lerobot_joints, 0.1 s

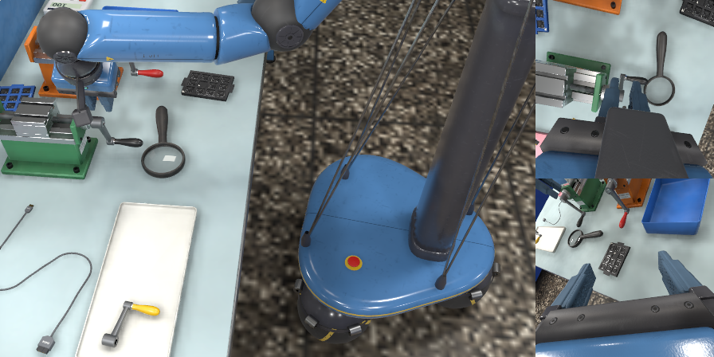R joints -14 -18 115 35 -53 157, 440 -19 944, 55 61 -57, 56 -78 -29, 94. L joints 25 31 68 23 -102 -101, 594 357 942, 11 -38 -92, -98 -17 -5, 19. Torso joints 762. Base. Camera 141 1072 1672, 13 -64 -76, -98 -22 2
{"right_j1.pos": -14.4, "right_j2.pos": -17.7, "right_j3.pos": 114.9, "right_j4.pos": 34.7, "right_j5.pos": -52.6, "right_j6.pos": 157.1, "right_grip.pos": 100, "left_j1.pos": 24.7, "left_j2.pos": 31.1, "left_j3.pos": 67.9, "left_j4.pos": 23.3, "left_j5.pos": -101.6, "left_j6.pos": -101.4, "left_grip.pos": 20, "t1.pos": 762.4, "forward.pos": 0.0, "left.pos": 0.0, "turn_left.pos": 0.0}

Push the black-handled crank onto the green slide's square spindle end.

{"right_j1.pos": -14.3, "right_j2.pos": -17.8, "right_j3.pos": 114.9, "right_j4.pos": 34.7, "right_j5.pos": -52.6, "right_j6.pos": 157.1, "right_grip.pos": 100, "left_j1.pos": 26.0, "left_j2.pos": 25.2, "left_j3.pos": 82.4, "left_j4.pos": 23.6, "left_j5.pos": -103.2, "left_j6.pos": -99.4, "left_grip.pos": 63, "t1.pos": 762.4, "forward.pos": 0.0, "left.pos": 0.0, "turn_left.pos": 0.0}
